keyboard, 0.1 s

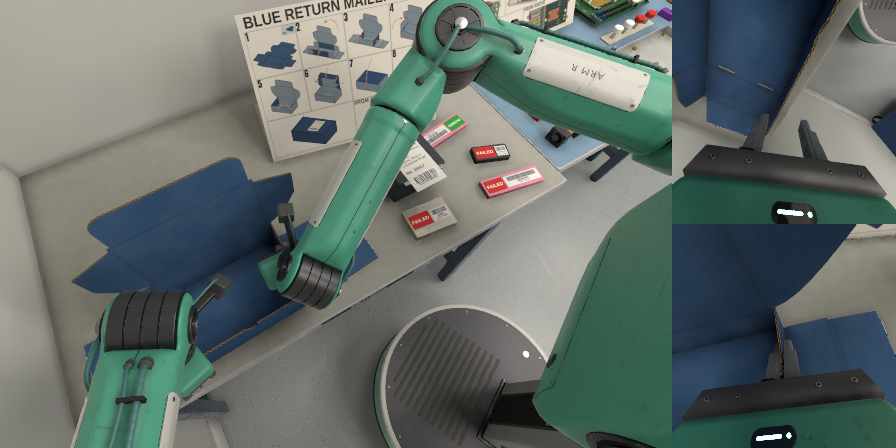R -93 650 274, -31 78 54, 87 0 49, 2. L -218 586 52, -16 98 -11, 73 4 -68, 45. Base. Camera 690, 1 89 45, 100 -2 0

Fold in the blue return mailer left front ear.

R> x2 L> a6 r1 s11 i4 q12 l1
